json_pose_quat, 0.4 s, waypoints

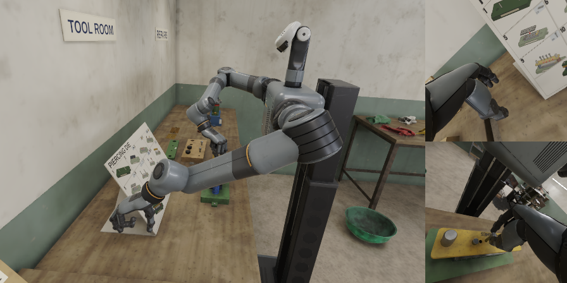R 312 -47 143, -8 4 -100, -88 46 9, 0, tips 17 35 124, 25 59 125, 6 45 63, -14 43 56. L 520 420 113, 0 0 -100, -100 -4 0, 65, tips 17 -6 123, 27 -87 125, 6 -87 125, -13 -40 66. Base. Camera 272 976 633, 6 -92 -38, -99 -9 6
{"right": {"position": [0.312, -0.047, 0.143], "rotation": [0.026, 0.517, -0.855, -0.037], "gripper": 0.000, "thumb": [0.017, 0.035, 0.124], "index": [0.025, 0.059, 0.125], "middle": [0.006, 0.045, 0.063], "ring": [-0.014, 0.043, 0.056]}, "left": {"position": [0.520, 0.420, 0.113], "rotation": [0.003, -0.720, 0.694, 0.001], "gripper": 0.065, "thumb": [0.017, -0.006, 0.123], "index": [0.027, -0.087, 0.125], "middle": [0.006, -0.087, 0.125], "ring": [-0.013, -0.040, 0.066]}, "base": [0.000, 0.000, 0.000]}

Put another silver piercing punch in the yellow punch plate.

{"right": {"position": [0.312, -0.047, 0.133], "thumb": [0.020, 0.046, 0.121], "index": [0.024, 0.049, 0.122], "ring": [-0.013, 0.043, 0.056]}, "left": {"middle": [0.006, -0.088, 0.124]}}
